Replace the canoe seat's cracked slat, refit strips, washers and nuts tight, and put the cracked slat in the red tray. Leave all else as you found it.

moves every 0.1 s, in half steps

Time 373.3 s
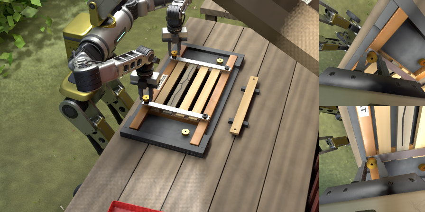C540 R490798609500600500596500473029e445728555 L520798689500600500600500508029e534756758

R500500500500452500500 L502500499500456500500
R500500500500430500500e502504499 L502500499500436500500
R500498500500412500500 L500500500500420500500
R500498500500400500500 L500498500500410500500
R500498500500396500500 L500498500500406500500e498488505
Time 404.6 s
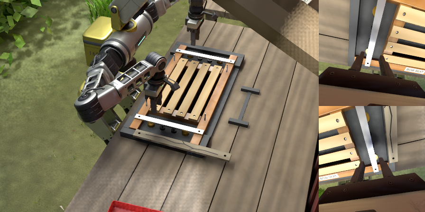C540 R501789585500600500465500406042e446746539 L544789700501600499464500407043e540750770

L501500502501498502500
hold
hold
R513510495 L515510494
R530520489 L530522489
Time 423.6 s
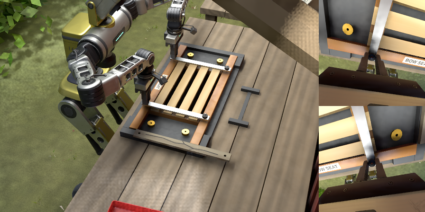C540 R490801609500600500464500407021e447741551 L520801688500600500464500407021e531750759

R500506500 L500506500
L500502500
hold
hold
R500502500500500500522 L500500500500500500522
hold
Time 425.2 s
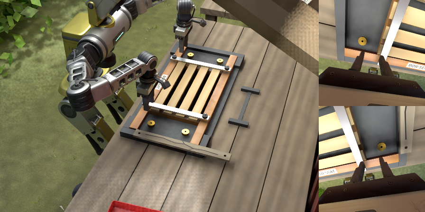C540 R493796594500600500464500407043e437744549 L533796697500600500464500407043e526751769

R514542435 L553542538
R508540465 L527542520
R502530489 L509530507
hold
R500502500
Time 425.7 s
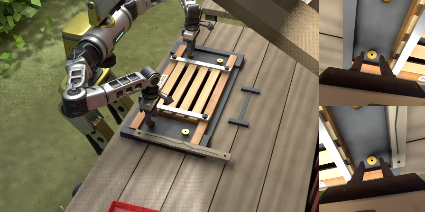C540 R495805585500600500464500407043e433748547 L540805703500600500464500407043e523755773

hold
hold
R500516500 L497516499
R498530501 L497530499
R498530501 L498530501
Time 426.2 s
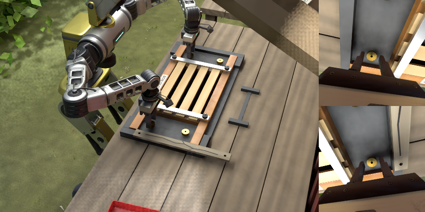C540 R495809585500600500464500407043e433749547 L540809703500600500464500407043e523756773

R500522500 L498522501
R500512500 L500512500
L500504500
hold
hold
R500500500500500500460 L500500500500500500460
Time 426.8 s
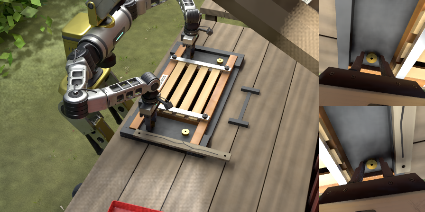C540 R495811585500600500464500407043e434750547 L540811703500600500464500407042e523757773

R500500500500500500460 L500500500500500500460
R500500500500500500460 L500500500500500500471
hold
R500498500 L500498500
R500488500 L500488500
R501472502500498500500 L499472498500496500500e500484500
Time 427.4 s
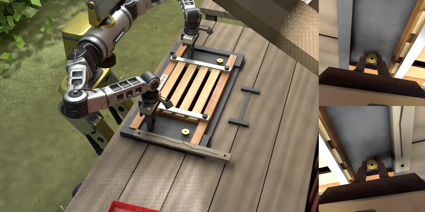C540 R495810585500600500464500407029e433750547 L540809703500600500465500406029e523757773

R499452509500490500500 L493450494500482500500
R497436520500478500500 L482434487500464500500
R490434547500462500500 L462434474500438500500
R485444574500450500500 L444444459500420500500
R483466586500448500500e544464515 L432468451501416502500e525466458
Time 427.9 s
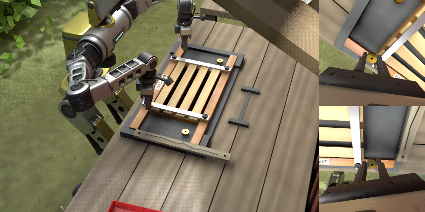C540 R493794597500600500496500400029e438744549 L530794695501600500516500401029e526750768

R483490584500452500500e547468516 L432490451499422503500e522468455
R487506561501466502500 L448506464498444501500
R493514537503482501500 L468514478498466501500
R497512516502492499500 L488512490500484500500
R500504504
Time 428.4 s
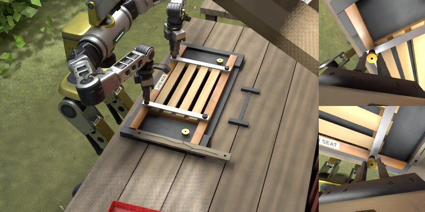C540 R490796609500600500519500402029e446740552 L520795688500600500551500414029e531745760

L500500500
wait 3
R500502500 L501502502
R500506500 L501506502
R500510500 L500510500
R500510500 L500510500
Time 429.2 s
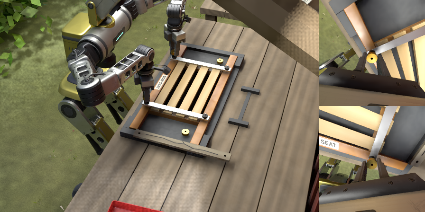C540 R490797609500600500519500402029e447740552 L520797689500600500551500414029e531746760

R500510500 L500510500
hold
L500502500
hold
hold
R500502500500512500500 L500502500500510500500
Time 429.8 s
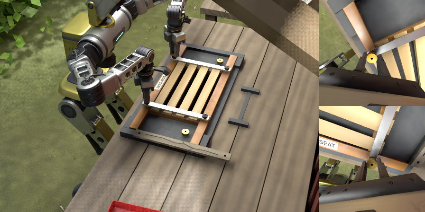C540 R490798609500600500518500402029e447741551 L520798689500600500550500413029e531747760

R500502500500526500500 L500502500500526500500
R500502500500548500500 L500502500500548500500
R500502500500572500500e499492503 L500502500500570500500
R500502500500590500500 L500502500500590500500
R500502500500602500500 L500502500500602500500
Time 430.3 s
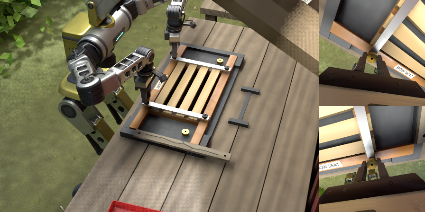C540 R490798609500600500457500410029e446739552 L520798689500600500490500400029e531748760

R501502502500606500500e499488503 L500502500500606500500e502508499
R501502502500606500500 L500502500500606500500
R501504502500606500500e499486503 L500502500500606500500
R501504502500606500500 L500502500500606500500
R501502502500606500500 L500502500500606500500
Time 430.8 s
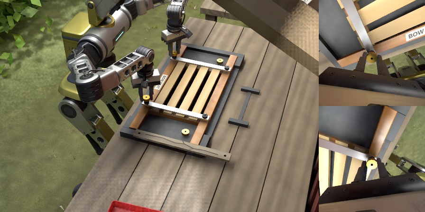C540 R490798609500600500401500489029e446736552 L520798689500600500411500455029e532751759

R501502502500608500500e498488505 L500502500500606500500e504506500
R501502502500608500500 L500502500500606500500
R501502502500606500500 L500502500500606500500
R501504502500606500500e497484503 L500502500500606500500
R501504502500606500500 L500502500500606500500
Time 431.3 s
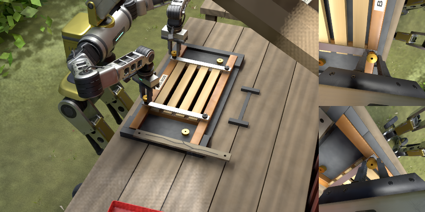C540 R490798609500600500438500578029e445733553 L520798689500600500414500552029e532753759

R501504502500606500500 L500502500500606500500e501506497
R501502502500608500500 L500502500500606500500
R503502501500608500500e500484506 L500502500500606500500
R503502501500606500500 L500502500500606500500
R503502501500606500500 L500502500500606500500
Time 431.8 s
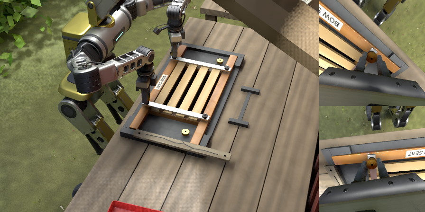C540 R490798609500600500533500594029e445729555 L520798689500600500498500600029e533756759

R503502501500608500500e497482508 L500502500500606500500e500504500
R503502501500608500500 L500502500500606500500
R503502501500606500500 L500502500500606500500
R500502500500606500500e499482509 L500502500500606500500
R500504500500606500500 L500502500500606500500
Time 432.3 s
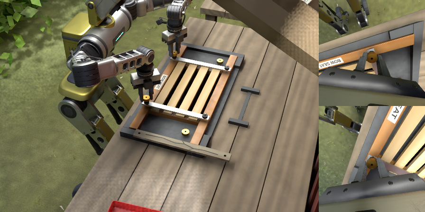C540 R490798609500600500598500521029e444725557 L520798689500600500584500555029e533758758

R500502500500606500500 L500502500498606501500
R500502500500600500500e499480513 L500502500500600500500e500504500
R500502500500562500500 L500502500500562500500
R500502500500522500500
hold
